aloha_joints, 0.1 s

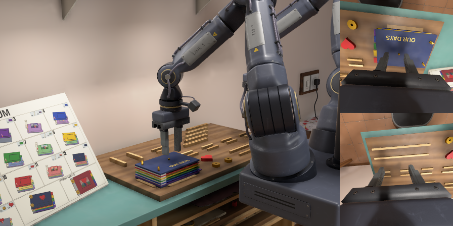R joints 2 19 9 114 -29 53 25, 398 -208 159, 0 0 -100, -1 100 0, 63. L joints -54 56 -72 115 44 48 -36, 410 197 96, 0 1 -100, -2 100 1, 40. Torso joints 580. Base. Camera -524 1078 519, 71 -67 -24, -69 -73 -2
[-0.944, 0.972, -1.250, 2.001, 0.773, 0.838, -0.632, 0.36, 0.038, 0.333, 0.157, 1.990, -0.502, 0.929, 0.428, 0.57, 0.580, 0.000, 0.000, 0.000]

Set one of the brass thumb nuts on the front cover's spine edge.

[-1.098, 0.983, -1.280, 2.022, 0.763, 0.887, -0.513, 0.36, 0.038, 0.332, 0.158, 1.989, -0.501, 0.931, 0.427, 0.57, 0.580, 0.000, 0.000, 0.000]
